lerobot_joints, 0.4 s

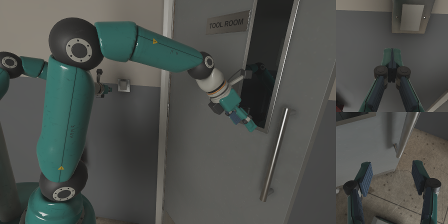R joints 54 -12 99 -32 36 24, 261 -670 1211, 24 -65 -72, -91 -40 6, 60. L joints -30 42 87 -125 42 119, 718 -9 1185, 98 0 -20, 0 -100 -1, 0. Torso joints 566. Camera -288 -502 1400, 94 12 -30, 14 -99 5
{"right_j1.pos": 54.0, "right_j2.pos": -12.1, "right_j3.pos": 99.0, "right_j4.pos": -32.5, "right_j5.pos": 35.8, "right_j6.pos": 24.2, "right_grip.pos": 62, "left_j1.pos": -29.6, "left_j2.pos": 42.5, "left_j3.pos": 87.2, "left_j4.pos": -124.5, "left_j5.pos": 41.5, "left_j6.pos": 119.0, "left_grip.pos": 0, "t1.pos": 565.9}

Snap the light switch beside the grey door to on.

{"right_j1.pos": 57.6, "right_j2.pos": -7.3, "right_j3.pos": 97.7, "right_j4.pos": -43.4, "right_j5.pos": 28.5, "right_j6.pos": 41.7, "right_grip.pos": 62, "left_j1.pos": -29.7, "left_j2.pos": 55.2, "left_j3.pos": 76.2, "left_j4.pos": -138.9, "left_j5.pos": 49.4, "left_j6.pos": 130.3, "left_grip.pos": 0, "t1.pos": 565.9}
